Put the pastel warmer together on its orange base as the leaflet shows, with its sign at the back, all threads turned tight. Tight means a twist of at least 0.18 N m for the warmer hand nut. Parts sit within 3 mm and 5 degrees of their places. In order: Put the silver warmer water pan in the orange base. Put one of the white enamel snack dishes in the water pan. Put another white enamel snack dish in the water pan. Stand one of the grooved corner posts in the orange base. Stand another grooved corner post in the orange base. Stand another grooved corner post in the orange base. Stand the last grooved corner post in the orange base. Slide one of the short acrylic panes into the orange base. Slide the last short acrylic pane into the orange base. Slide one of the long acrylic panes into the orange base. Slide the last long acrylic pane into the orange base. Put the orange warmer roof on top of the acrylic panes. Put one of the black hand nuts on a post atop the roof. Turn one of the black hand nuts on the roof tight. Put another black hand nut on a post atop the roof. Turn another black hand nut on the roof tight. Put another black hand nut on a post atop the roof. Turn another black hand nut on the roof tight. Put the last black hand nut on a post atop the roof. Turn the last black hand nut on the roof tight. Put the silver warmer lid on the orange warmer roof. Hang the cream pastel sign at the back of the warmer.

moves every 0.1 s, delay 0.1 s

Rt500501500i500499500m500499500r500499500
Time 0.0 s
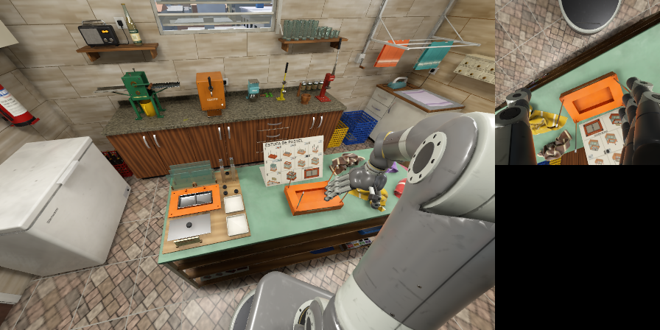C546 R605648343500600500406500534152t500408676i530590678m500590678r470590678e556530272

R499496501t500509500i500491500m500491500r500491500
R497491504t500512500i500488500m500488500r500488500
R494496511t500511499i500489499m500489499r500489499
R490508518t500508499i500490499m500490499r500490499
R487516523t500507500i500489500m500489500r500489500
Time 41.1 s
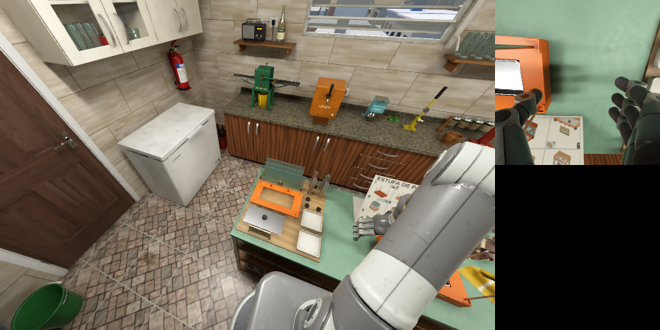C546 R643702323500600500408500539120t500427676i530570678m500570678r470571678e592554292

R465508507
R465507506
R465507505
R464507504500499501500
R464507503
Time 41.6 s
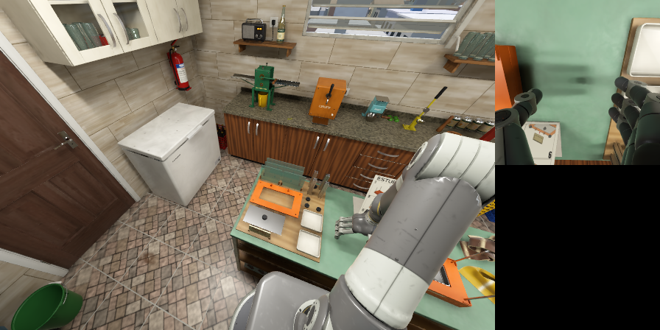C546 R623707326500600500408500539120t500427676i530570678m500570678r470571678e585552296

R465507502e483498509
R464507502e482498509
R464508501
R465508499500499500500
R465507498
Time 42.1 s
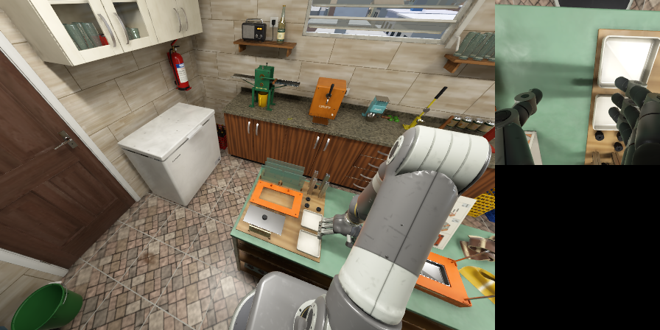C546 R604711327500600500407500538120t500427676i530570678m500570678r470571678e576551300

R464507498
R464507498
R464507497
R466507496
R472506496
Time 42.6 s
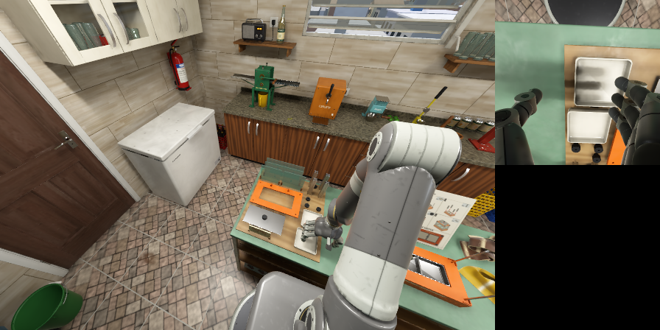C546 R584715325500600500407500538120t500427676i530570678m500570678r470571678e568551304

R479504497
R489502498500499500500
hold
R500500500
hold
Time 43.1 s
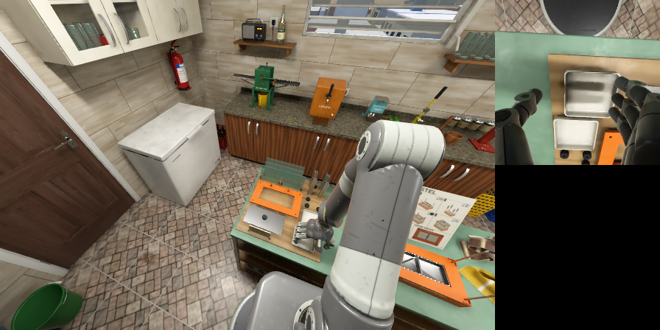C546 R578716324500600500407500537120t500427676i530570678m500570678r470571678e565551305

hold
hold
R495499508
R490499515
R488500516
R491500512
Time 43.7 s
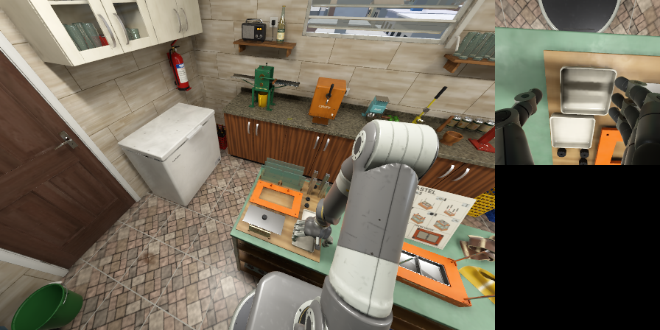C546 R575716328500600500407500537120t500427676i530570678m500570678r470571678e561551307

R496499507
hold
hold
hold
R500512499
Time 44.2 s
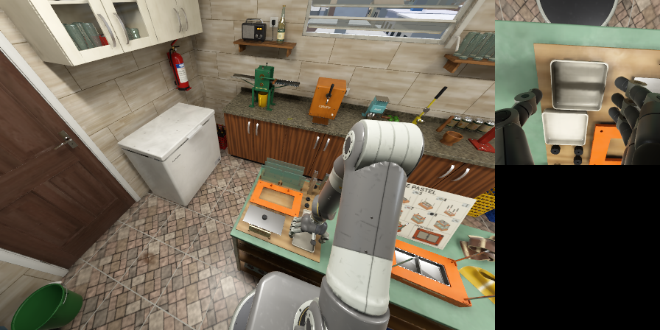C546 R574716331500600500407500537120t500427676i530570678m500570678r470571678e559552307

R500523499501501501500
R500524500
R501518500
R500510499
hold
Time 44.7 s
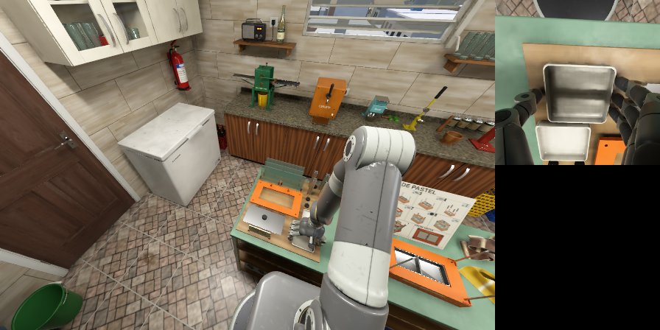C546 R574726331499600500407499538120t500427676i530570678m500570678r470571678e566560313

R500500500
Rt500506500i500495500m500495500r500497500
Rt500512500i500489500m500488500r500489500
Ri500494500r500489500
Rt500505500i500494500m500494500r500496500
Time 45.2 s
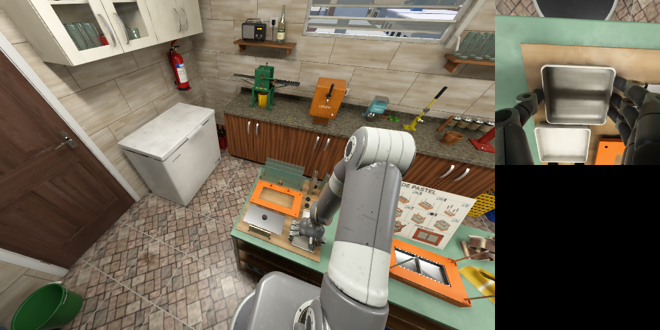C546 R574726331499600501407499538108t500433676i530564678m500564678r470564678e566560313

Rt500502501m500497501
Rt500514502i500491501m500491501r500493501
Rt500527500i500486501m500486501r500487501
Rt500531499i500484500m500484500r500486500
Rt500532498i500482500m500482500r500484500
Rm500481500r500483500
hold
Ri500481500
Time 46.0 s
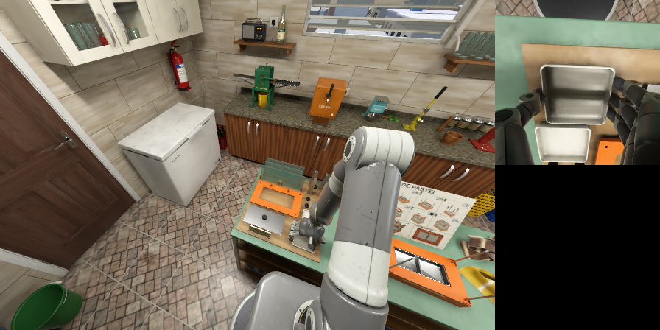C546 R574726331500600500407500538106t500434676i530562678m500563678r470563678e566560313

hold
R500498500
R501488500500500500500
R505476499t500530499i500482500m500482500r500484500
R515468496
R526465493e498475474
R535467491
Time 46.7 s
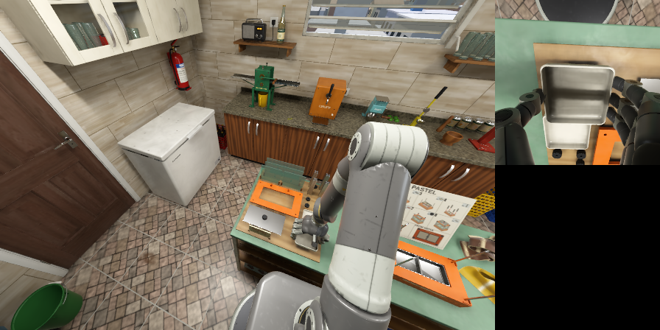C546 R579715330500600501407500538106t500434676i530562678m500563678r470563678e564549304

R540471491
R543473490499501500500
R544473490t500529499i500483500m500483500r500485500
R543473489500501500500
R543473490
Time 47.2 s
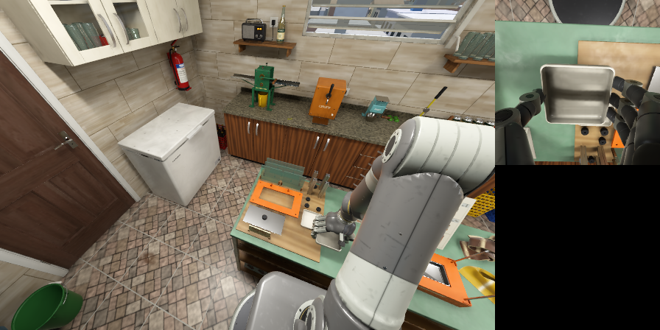C546 R601699324499600501408499538106t500434676i530562678m500563678r470563678e570541290

R543472489500501499500
R543472490e504494486
R542473490499501500500e504496489
R543473490499501500500
R543473490
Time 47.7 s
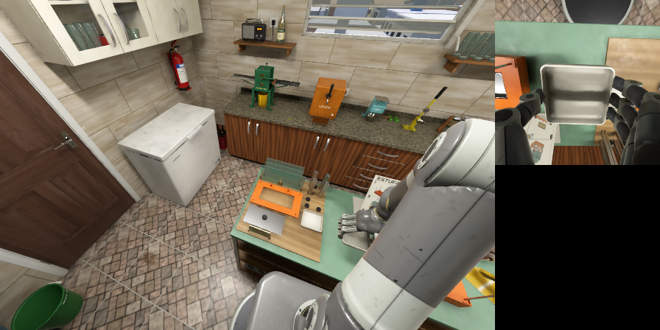C546 R624684319499600501408499539106t500434676i530562678m500563678r470563678e574538281

R543473489
R543473489500501500500
R543475490
R544482490
R544489490500501499500
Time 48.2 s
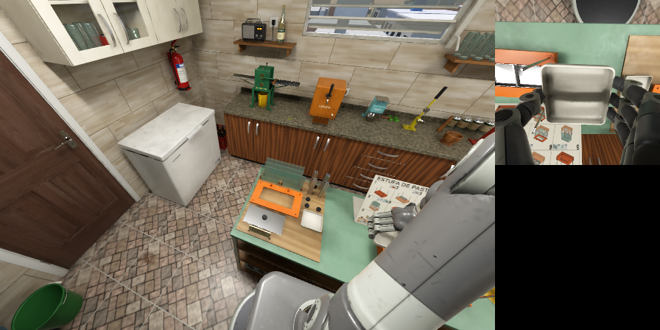C546 R648669313499600501408499540106t500434676i530562678m500563678r470563678e581539277

R546495489
R548499489
R546500489500501500500e526518507
R542501490
R532504493
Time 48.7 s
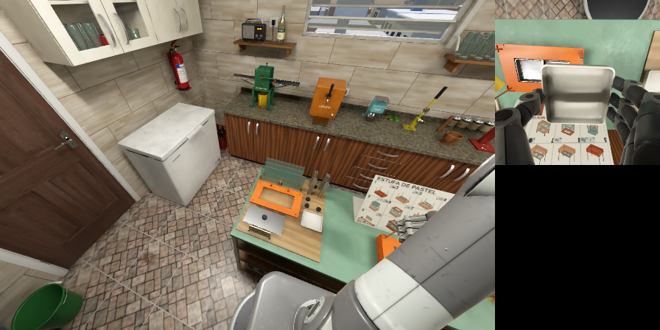C546 R673668307499600501409499542106t500434676i530562678m500563678r470563678e595548280

R523509494
R514522496
R508536498
R506546499
R506549499
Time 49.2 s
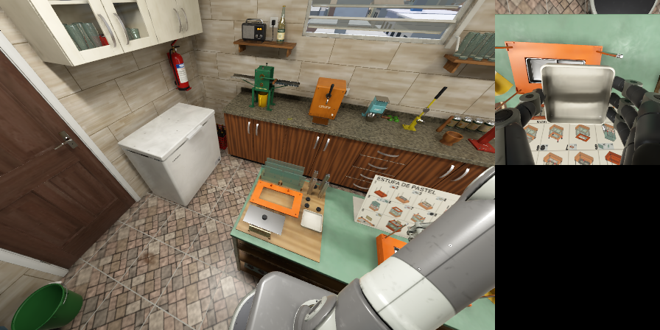C546 R683680305499600501409499542106t500434676i530562678m500563678r470563678e606558282

R504546498
R503539499
R502529499e510517506
R502520500
R501511500
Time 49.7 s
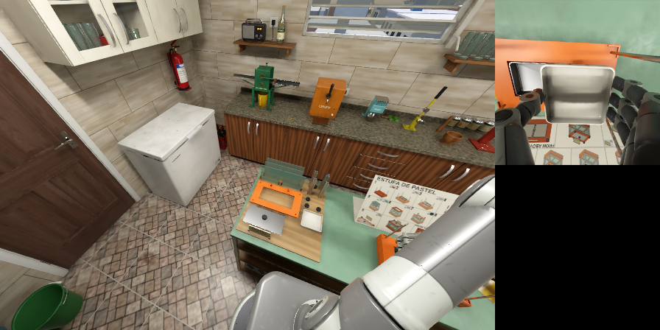C546 R685701304499600500409499542106t500434676i530562678m500563678r470563678e613569285

hold
hold
hold
R500507500500501499500
R500516500
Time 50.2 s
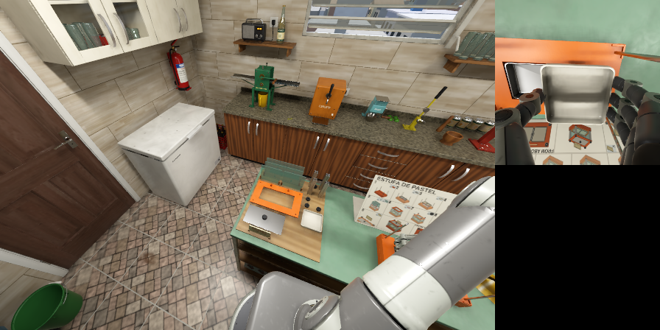C546 R686703304500600501409500542106t500434676i530562678m500563678r470563678e614569285

R499520501
R500519501
R499515500
R500510500
R500505500
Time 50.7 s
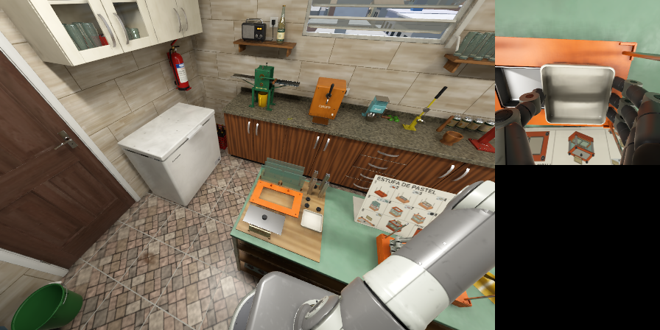C546 R686713304500600501410500543106t500434676i530562678m500563678r470563678e617575286

hold
hold
R499500499t500522500i500487500m500487500r500488500
Rt500507500i500496500m500496500r500496500
R500500500t500499500i500501500m500501500r500501500
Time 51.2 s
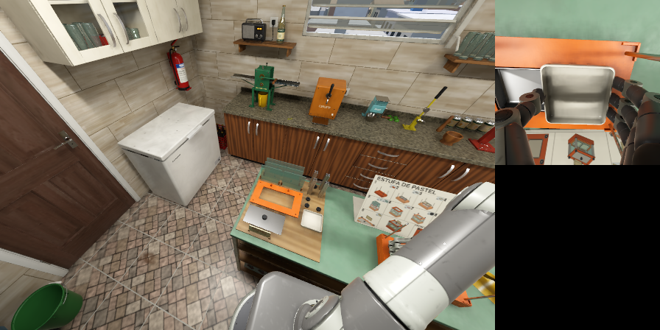C546 R686714304500600501410500543107t500433676i530563678m500563678r470563678e617575286

Rt500498500i500502500m500502500r500502500
Rt500497500i500503500m500503500r500503500
Rt500497500i500504500m500504500r500504500
Rt500495500i500506500m500506500r500506500
Rt500496500r500504500
Rt500498500m500503500
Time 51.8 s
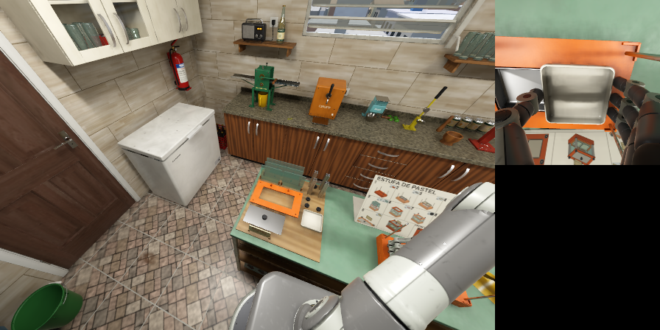C546 R686714304500600501410500543118t500428676i530568678m500569678r470569678e618575286

hold
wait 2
R499488500
R497475501500501500500
R491468505500504500500
R484469510500508500500
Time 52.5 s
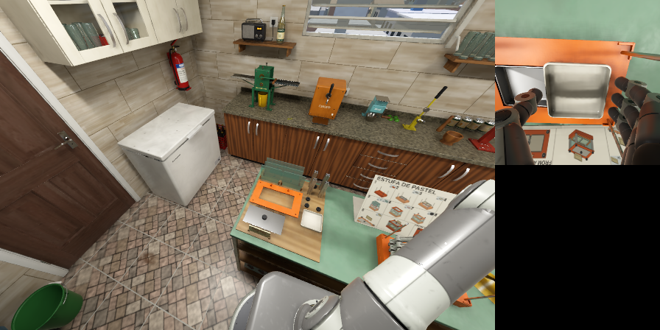C546 R685707305501600501410500544120t500427676i530570678m500570678r470570678e613569286

R472477516500513501500e473479514
R462487520499518501500e469482519
R457496524499520500500e470486520
R457503524499520500500e471491521
R456508524500521501500e473495522
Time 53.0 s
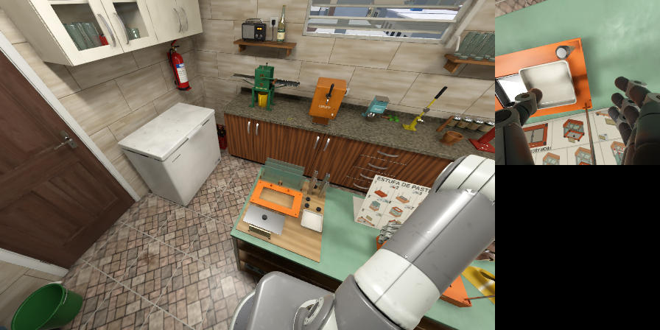C546 R667699315501600501427500569120t500427676i530570678m500570678r470570678e598560294

R457510524500521501500
R457510524500520500500
R456510523500520500500
R456510523500520501500
R456511524500520501500
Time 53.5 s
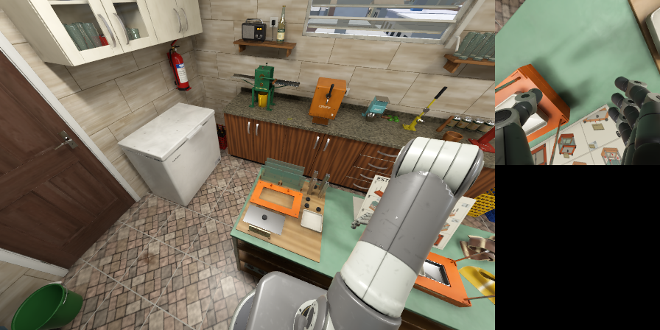C546 R643704328501600501460500592120t500427676i530570678m500570678r470570678e583559305

R456511524500520501500e467505521
R456510524500520500500
R456510524500520500500
R457510524500520500500
R457511524500520500500
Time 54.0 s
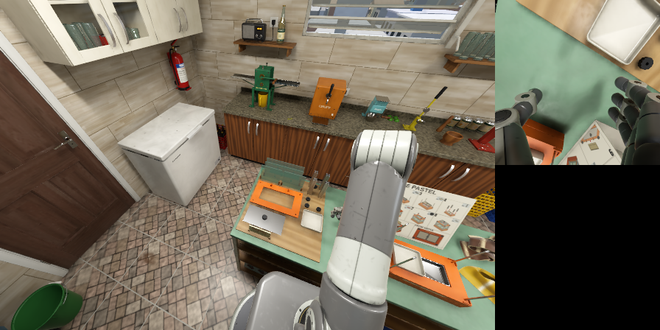C546 R618710341501600500499500600120t500427676i530570678m500570678r470570678e564561315

R458510523500520501500
R461509521500518501500
R467508518500515500500e469510510
R475506514500512500500e475508507
R482504510500508500500e484506505
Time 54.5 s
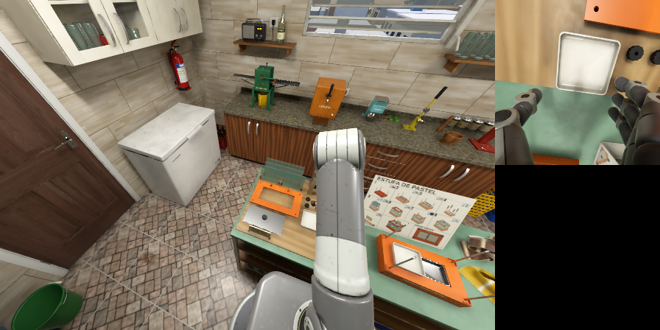C546 R598715352500600500532500595120t500427676i530570678m500570678r470570678e547566321

R491502505501504500500e492502502
hold
hold
hold
R500511501
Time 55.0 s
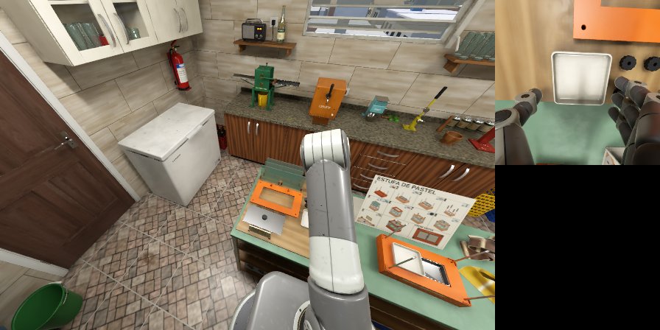C546 R594716354500600500537500593120t500427676i530570678m500570678r470570678e545567322

R500522503499499501500
R500524502
R500518501
R500509499
hold
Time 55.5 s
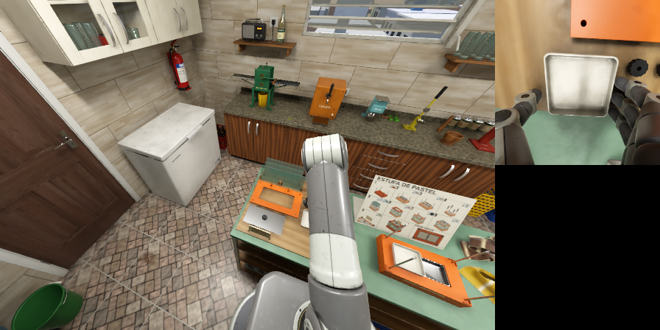C546 R594726354499600499537501593120t500427676i530570678m500570678r470570678e548574326

R500500501
Rt500506500i500495500m500496500r500497500
Rt500512500i500488500m500488500r500489500
Ri500489500
Rt500506500i500498500m500498500r500499500
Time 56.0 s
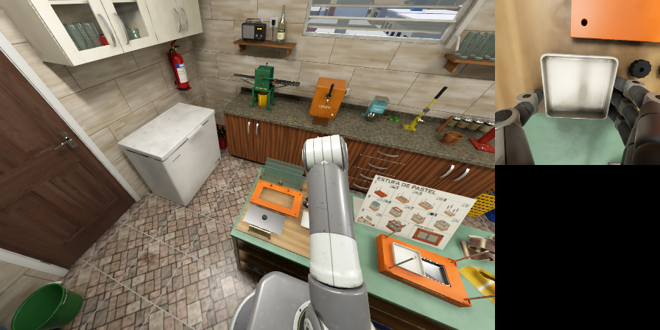C546 R594726355500600499537501593108t500432676i530564678m500564678r470564678e548574326

Rt500517501i500495501m500496501r500496501
Rt500529499i500489501m500490501r500490501
Rt500530499i500486501m500486501r500487501
R500500500t500530498i500481500m500482500r500483500
Rt500530498r500482500
hold
Rr500483500
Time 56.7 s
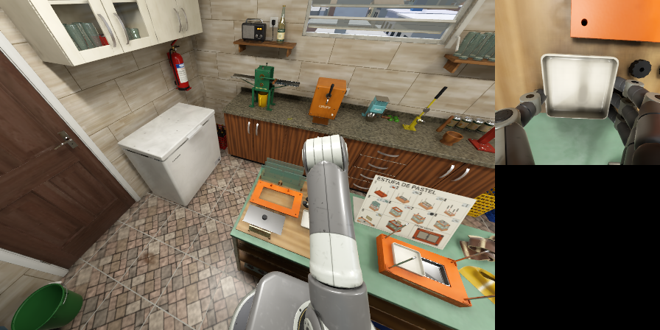C546 R594726355499600499537501593106t500435676i530564678m500564678r470565678e548574326

R500498500
R502487499
R505475497
R514467492
R525464487
R533466482e512480485
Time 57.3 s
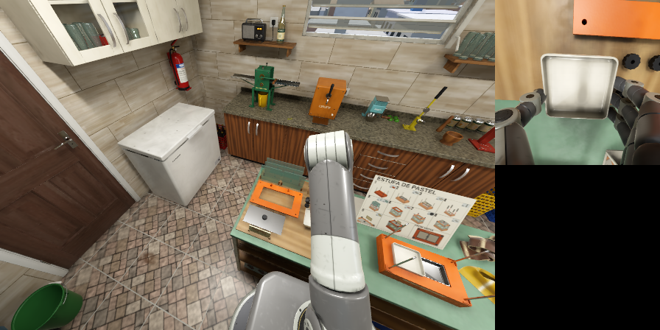C546 R599714352500600500537500593106t500435676i530564678m500564678r470564678e549565320

R538469480500501500500e515484486
R539470480e517486486
R539470480
R539471479499501500500
R539471479
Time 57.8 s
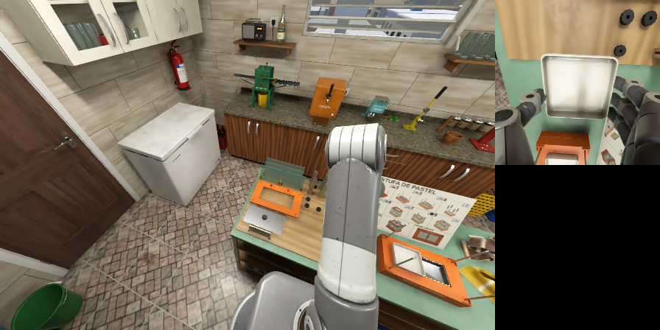C546 R619697342500600500537500593106t500435676i530564678m500564678r470564678e558556312

R539470480
R539470480500501500500
R539470480e516494489
R539471479
R538471480
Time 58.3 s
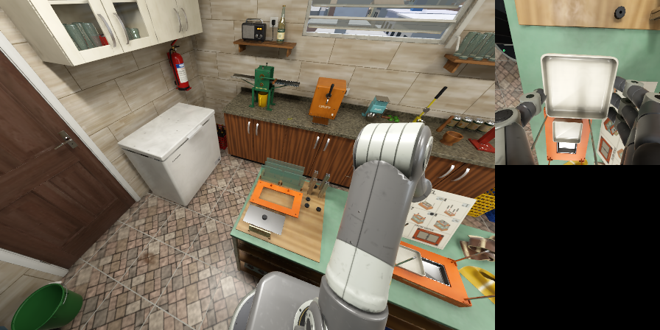C546 R640681331500600500539500592106t500435676i530564678m500564678r470564678e567551305

R539471480500501500500
R541475478
R543481477
R545490477499501500500e529512498
R546496476e532516500
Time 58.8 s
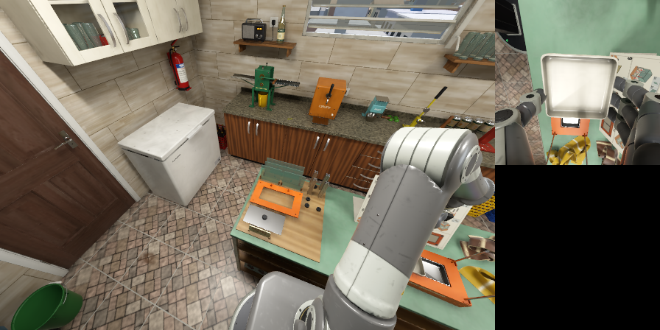C546 R663668319500600500539500592106t500435676i530564678m500564678r470564678e581553300

R546499476500501500500e534517497
R545500476e534517493
R539501479e530516493
R532504483e525515494
R528515485
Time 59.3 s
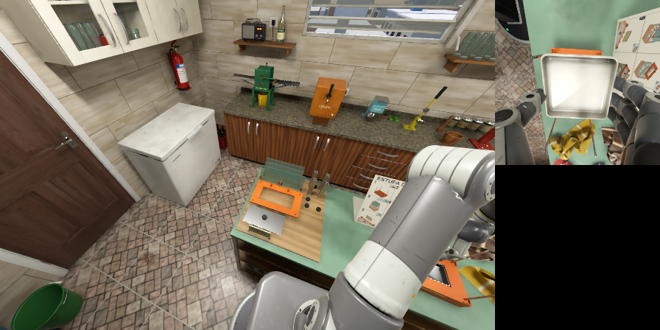C546 R686668307499600499541501591106t500435676i530564678m500564678r470564678e598562297

R527527485
R529535485500501500500
R530539484
R530540484
R530539484
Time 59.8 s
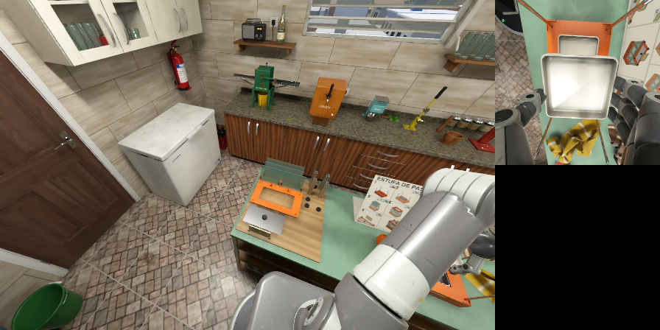C546 R703685298498600499541502591106t500435676i530564678m500564678r470564678e615579294

R527536485
R524531487e519532491
R519523491
R513516494501501499500
R507508497
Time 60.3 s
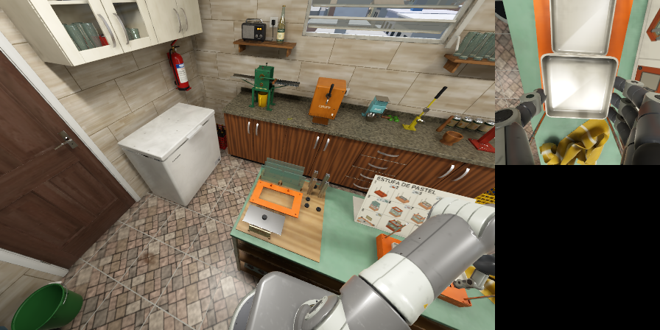C546 R716702291498600499541502591106t500435676i530564678m500564678r470564678e626596288

hold
hold
hold
R499507500
R498516500499499499500
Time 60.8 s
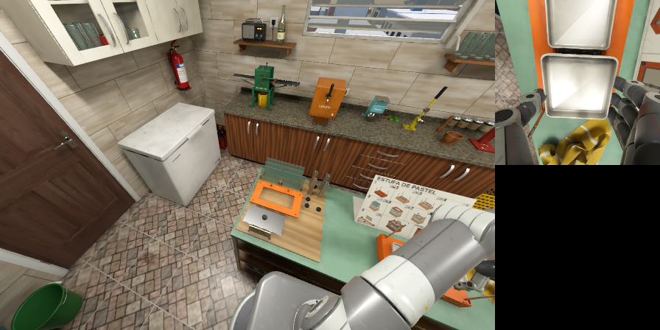C546 R717703291499600500542501591106t500435676i530564678m500564678r470564678e627597288

R498520500
R499519501
R500515500
R499511499
R499506499
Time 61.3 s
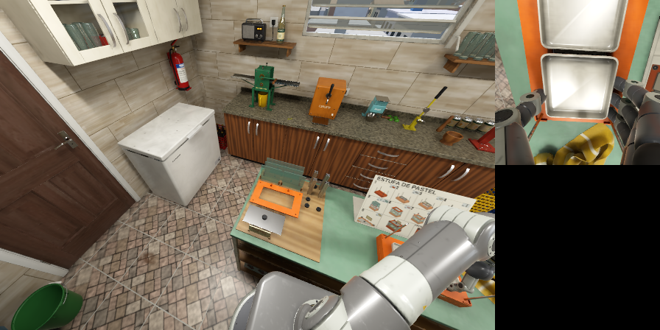C546 R716713291499600499541501591106t500435676i530564678m500564678r470564678e627602289

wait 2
R500500500t500523500i500487501m500488501r500488501
Rt500508500i500496500m500496500r500496500
Rt500499500i500501500m500501500r500501500
Rt500498500i500502500m500502500r500502500
Rt500497500i500503500m500503500r500503500
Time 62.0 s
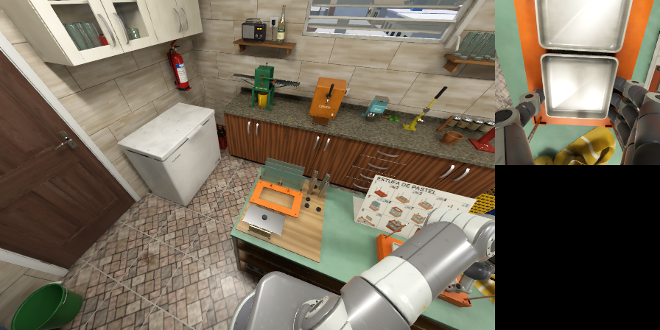C546 R716714291499600499541501591111t500432676i530566678m500567678r470567678e628602289

Rt500496500i500504500m500504500r500504500
Rt500494500i500505500m500505500r500505500
Ri500503500m500503500r500503500
Rt500497500
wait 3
R500487500
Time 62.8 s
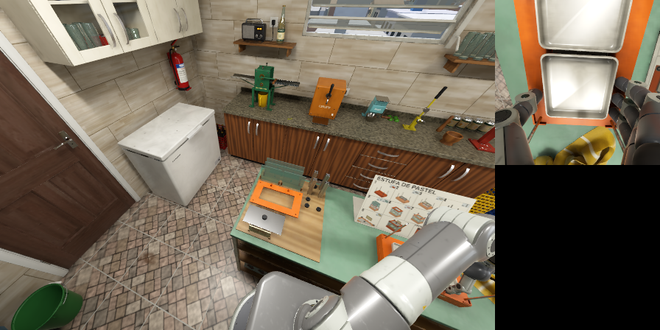C546 R716714291499600499541501591120t500427676i530570678m500570678r470571678e628602289

R500473500
R500460500
R499453500t500505500i500495500m500496500r500496500
R499449502t500513500i500487500m500488500r500489500e490475502
R496452505m500488500r500489500
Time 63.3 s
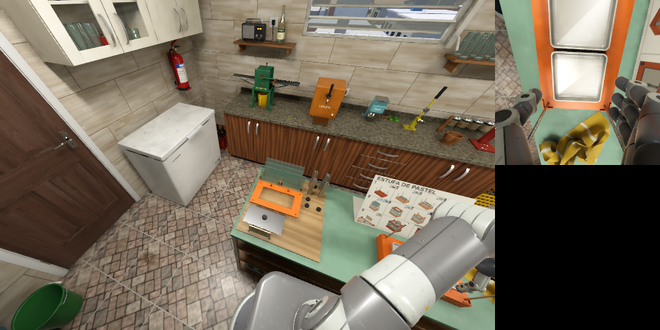C546 R716695291500600499541501591116t500429676i530568678m500569678r470569678e623589289

R488460512499500500500i500487500m500488500r500489500
R479468520499500499500t500505500i500487500m500488500r500488500
R471475528499500498500t500504500i500487500m500488500r500488500
R466480533499499498500t500505500i500488500m500488500r500488500
R464482536499499498500t500508500i500488500m500488500r500488500
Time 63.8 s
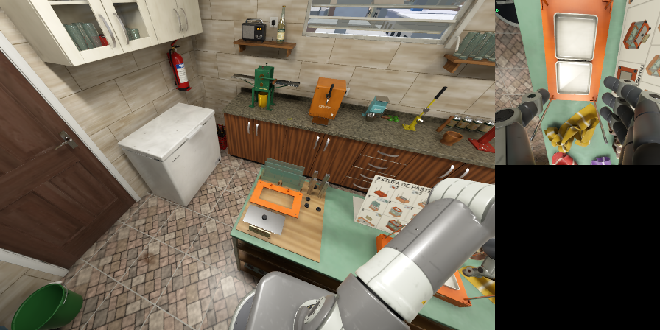C546 R706677301503600499541500591086t500440676i530548678m500550678r470551678e609573296

R465482535499500498500t500509500i500488500m500488500r500488500e462479520
R465482535499500498500t500510500i500488500m500488500r500488500
R465484534499499498500t500511500i500489500m500488500r500488500
R465489534499499497500t500512500i500495500m500495500r500495500
R465495534499500497500t500512500i500496500m500495500r500494500
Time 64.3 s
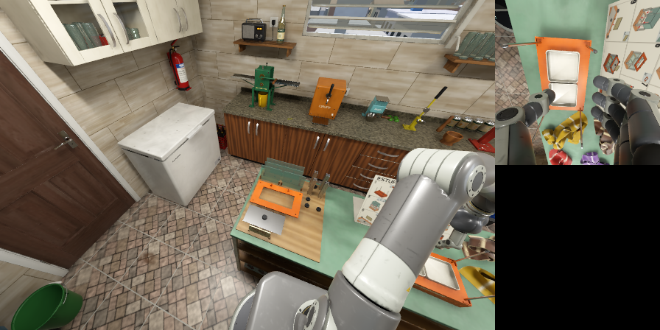C546 R687668319508600498540499592056t500453676i530531678m500532678r470533678e589562304

R464500536499500498500t500512500m500497500r500496500
R463503537499500498500t500504500i500499500m500499500r500499500e467498516
R463505536499499497500t500507498i500496499m500495499r500495499
R463507536499499497500t500504499i500499500m500499500r500499500
R463507536499500497500t500507498i500498499m500497499r500497499
